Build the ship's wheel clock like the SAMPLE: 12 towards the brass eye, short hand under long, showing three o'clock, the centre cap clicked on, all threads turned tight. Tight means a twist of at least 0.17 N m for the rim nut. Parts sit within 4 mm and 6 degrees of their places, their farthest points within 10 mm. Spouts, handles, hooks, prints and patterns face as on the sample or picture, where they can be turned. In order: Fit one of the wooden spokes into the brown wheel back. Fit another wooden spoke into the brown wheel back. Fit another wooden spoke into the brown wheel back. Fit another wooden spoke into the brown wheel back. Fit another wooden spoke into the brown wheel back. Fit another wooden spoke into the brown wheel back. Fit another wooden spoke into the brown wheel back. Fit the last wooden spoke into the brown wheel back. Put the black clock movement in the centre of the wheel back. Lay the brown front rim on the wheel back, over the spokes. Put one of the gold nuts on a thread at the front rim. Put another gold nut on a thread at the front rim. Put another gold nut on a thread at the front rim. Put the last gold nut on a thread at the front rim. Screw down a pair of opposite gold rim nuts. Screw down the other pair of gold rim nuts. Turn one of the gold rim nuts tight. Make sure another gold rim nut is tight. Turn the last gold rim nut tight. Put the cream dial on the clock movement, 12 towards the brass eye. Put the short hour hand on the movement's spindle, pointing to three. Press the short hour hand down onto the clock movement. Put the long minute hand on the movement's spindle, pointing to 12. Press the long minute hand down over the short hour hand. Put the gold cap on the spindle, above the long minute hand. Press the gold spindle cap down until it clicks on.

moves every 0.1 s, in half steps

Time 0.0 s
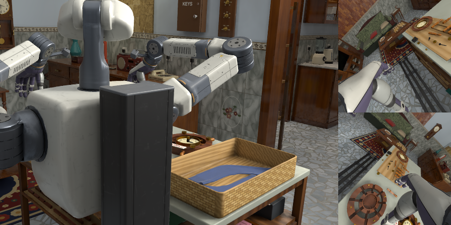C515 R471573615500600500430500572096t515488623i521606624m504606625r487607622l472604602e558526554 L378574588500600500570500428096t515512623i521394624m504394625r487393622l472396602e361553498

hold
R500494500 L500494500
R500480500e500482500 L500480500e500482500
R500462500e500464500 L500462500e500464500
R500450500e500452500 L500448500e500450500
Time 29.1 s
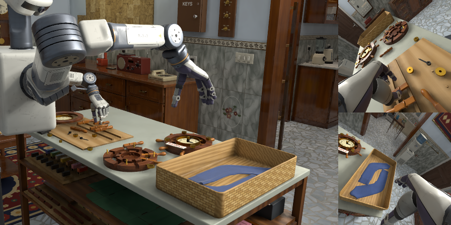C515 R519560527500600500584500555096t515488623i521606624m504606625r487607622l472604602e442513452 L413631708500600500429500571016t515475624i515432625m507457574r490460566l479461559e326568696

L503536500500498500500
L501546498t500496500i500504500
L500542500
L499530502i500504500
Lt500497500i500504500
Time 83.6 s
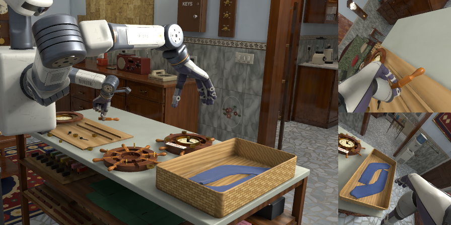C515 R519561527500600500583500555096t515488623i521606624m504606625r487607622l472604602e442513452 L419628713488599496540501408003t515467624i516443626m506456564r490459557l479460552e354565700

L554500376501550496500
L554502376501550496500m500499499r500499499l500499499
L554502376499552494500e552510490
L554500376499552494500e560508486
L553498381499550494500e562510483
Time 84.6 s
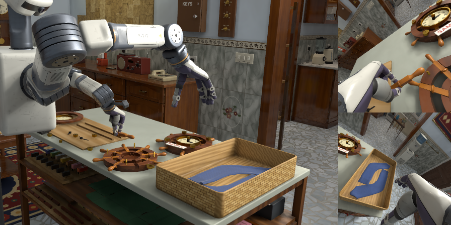C515 R519560527500600500584500555096t515488623i521606624m504606625r487607622l472604602e442513452 L447628652496600504454502411004t515467624i516443626m506455563r490458556l478459551e384571692

L553500381497552495500e568508460
L553500381497552495500e568504457
L553500381495552496500e567502452
L553500381495550496500t503488496r500499499e564502449
L553500381495550496500e560502448
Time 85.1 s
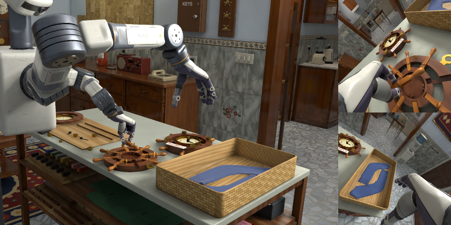C515 R519560527500600500584500555096t515488623i521606624m504606625r487607622l472604602e442513453 L459628625501600502422502437004t515467624i516443626m506455563r490458556l478459551e402572680

L549500388495548496500e553502450
L540506409495542496500e538506459
L524518445497528497500t501489497e519508477
L512522476497516497500
L504514495
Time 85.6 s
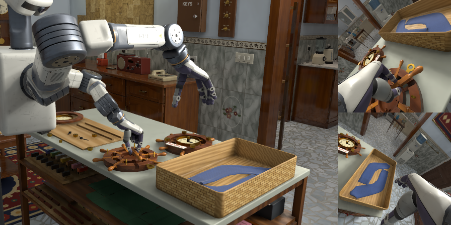C515 R519560526500600500584500555096t515488623i521606624m504606625r487607622l472604602e442513452 L470631603503600499406503467004t516467624i516443626m506455563r490457556l478459551e410574672

hold
hold
hold
L500502500498500506500
L503506500496502512500
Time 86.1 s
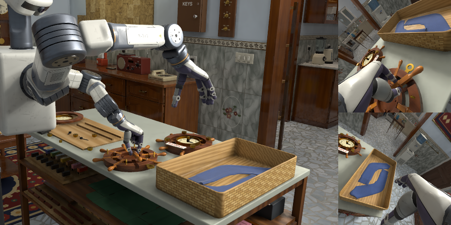C515 R519560526500600500584500555096t515488623i521606624m504606625r487607622l472604602e442513452 L470631603503600498405502468004t516467624i516443626m506455563r490457556l478459551e410574672

L504514501494504521500
L506520502491506527500
L506520502492506529500
L506520502492506529500
L504518501494506523500
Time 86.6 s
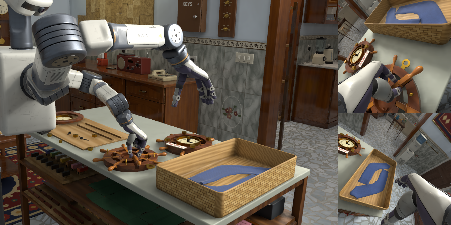C515 R519560527500600500584500555096t515488623i521606624m504606625r487607622l472604602e442513452 L470636603481598491406479472004t516467624i516443626m506455563r490457556l478459551e411574671

L503516500496504515500
L501516498e504500495
L502516501
L505510504
L505506504501500496500
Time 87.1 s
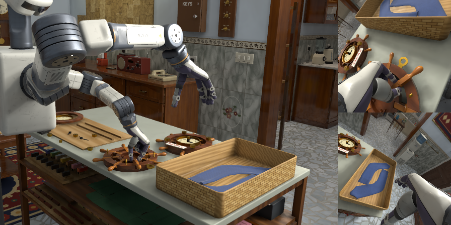C515 R519560526500600500584500555096t515488623i521606624m504606625r487607622l472604602e442513452 L471639603474596490407473475004t516467624i516443626m506455563r490457556l478459551e411575670

L502504501505500484500
L494504498511500470500
L493504497512500463500
L493506497512500463500t500488496
L494512498507500475500
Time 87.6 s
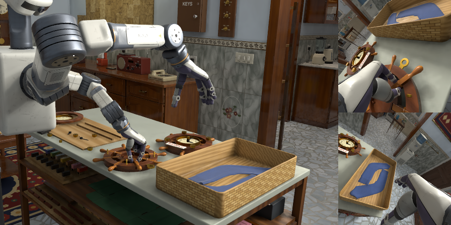C515 R519560527500600500584500555096t515488623i521606624m504606625r487607622l472604602e442513452 L471641603497600498404496473004t516468624i516444626m506455563r490457556l478459551e409578671

L494516498
L498512499e501502498
L500506500500500500500
L500502500
hold
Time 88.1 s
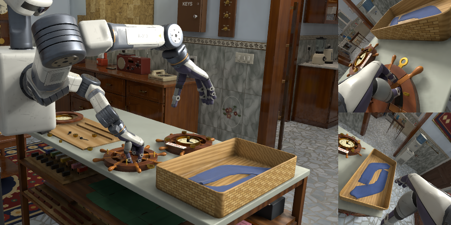C515 R519560526500600500584500555096t515488623i521606624m504606625r487607622l472604602e442513452 L470643603502600499404502473004t516467624i516443626m506455563r490457555l478459551e409579671

hold
Lt500495499i501506498
Lt500499500i500500501
Lt500502500i500498500
Lt500504500i499496500
Lt500507500i499491499m500500502r500501502l500501501
Li499492499m500503504r500502506l500502505
Lt500501500i500495499m500501504r500501504l500501504
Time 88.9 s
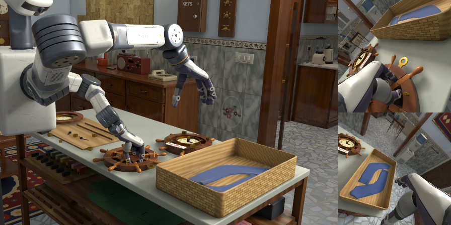C515 R519560527500600500584500555096t515488623i521606624m504606625r487607622l472604602e442513452 L470643603502600499404502473014t516474624i515435626m506456565r490458558l478460552e409579671

Li500499500m500501507r500503504
L500494500m500500506r500501505l501501504
L500484500m500499504l501501504
L500464500m500500502r500499503l501501504
L500442500502500501500m500500502
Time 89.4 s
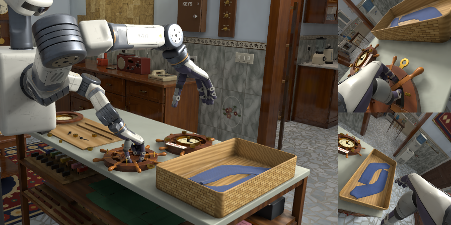C515 R519560527500600500584500555096t515488623i521606624m504606625r487607622l472604602e442513452 L470639603502600499404502473014t516473624i515433626m506456572r490460565l479461559e409578671

L500426500r500500501l500500501e511458506
L501416498500500503500m500500502e513448506
L500424500500500503500e511452506
L500444500
L500470500
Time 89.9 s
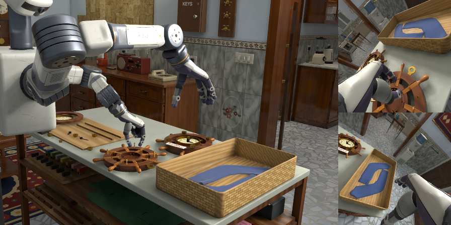C515 R519560526500600500583500555096t515488623i521606624m504606625r487607622l472604602e442513452 L470622603501600500404501473013t516473624i515433626m507457574r490460566l479461560e411567673

L500488500
hold
hold
hold
B500502505
B498507519
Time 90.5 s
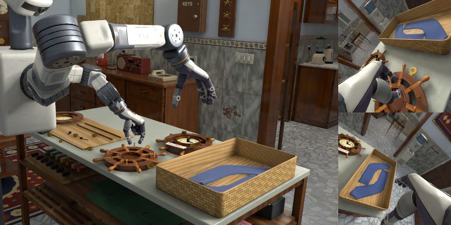C515 R519561528500600500583500556096t515488623i521606624m504606625r487607622l472604602e443513453 L470620604500600500404500473013t516473624i515433626m507457574r490460566l479461560e411566673

B497515537
B496521552
B496524557
B498521551
B500514535
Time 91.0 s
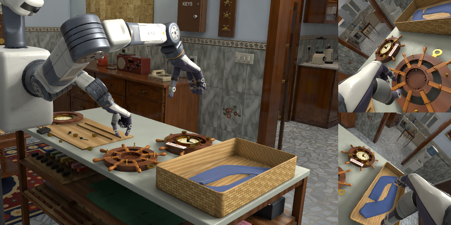C515 R514560563500600500572500569096t515488623i521606624m504606625r487607622l472604602e452513474 L453620630501600500410501456013t516473624i515433626m507457574r490460566l479461560e385567686

B500506516
hold
hold
hold
hold
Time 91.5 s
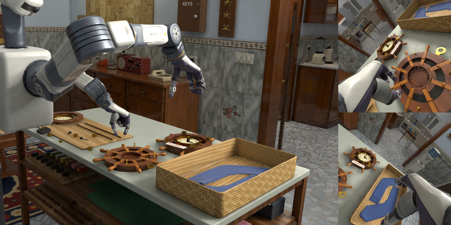C515 R515561564500600500571500570096t515488623i521606624m504606625r487607622l472604602e454513477 L452620630500600500411500455013t516473624i515433626m507457574r490460566l479461560e381567688

hold
hold
hold
hold
hold
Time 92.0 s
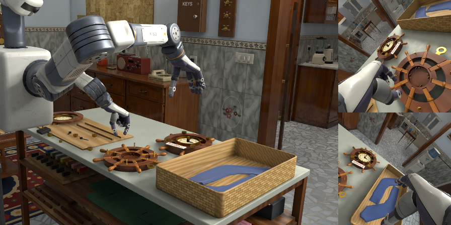C515 R515560565500600500571500570096t515488623i521606624m504606625r487607622l472604602e454513477 L452620631500600500411500455013t516473624i515433626m507457574r490460566l479461560e381567688

L497500503500502500500
L487500510500510500500
L471502520499520502500
L443506542499540504500
L418508560499558504500e373474572
